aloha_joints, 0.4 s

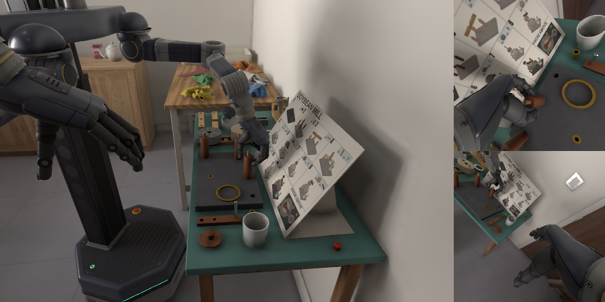R joints 75 90 -42 60 94 -107 -44, 440 -510 1094, 0 0 -100, 82 57 0, 96, tips 15 -12 123, 21 106 124, 4 106 125, -13 107 122, -28 104 102. L joints 2 86 -93 58 71 -73 56, 580 -42 840, -28 2 -96, -96 7 28, 33, tips 15 -22 124, 24 -70 125, 6 -70 125, -10 -43 60, -21 -39 54. Torso joints 498. Base. Camera 707 -766 1301, -23 83 -51, 97 26 -1
[0.027, 1.497, -1.626, 1.010, 1.233, -1.270, 0.972, 0.34, 0.015, -0.022, 0.124, 0.024, -0.070, 0.125, 0.006, -0.070, 0.125, -0.010, -0.043, 0.060, -0.021, -0.039, 0.054, 1.314, 1.567, -0.735, 1.054, 1.645, -1.862, -0.776, 1.00, 0.015, -0.012, 0.123, 0.021, 0.106, 0.124, 0.004, 0.106, 0.125, -0.013, 0.107, 0.122, -0.028, 0.104, 0.102, 0.498, 0.000, 0.000, 0.000]

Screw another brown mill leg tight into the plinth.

[-0.136, 1.497, -1.624, 0.833, 1.195, -1.565, 1.804, 0.34, 0.015, -0.022, 0.124, 0.024, -0.070, 0.125, 0.006, -0.070, 0.125, -0.010, -0.042, 0.063, -0.021, -0.039, 0.057, 1.315, 1.564, -0.736, 1.057, 1.644, -1.860, -0.776, 1.00, 0.015, -0.012, 0.123, 0.021, 0.106, 0.124, 0.004, 0.106, 0.125, -0.013, 0.107, 0.122, -0.028, 0.104, 0.102, 0.500, 0.000, 0.000, 0.000]
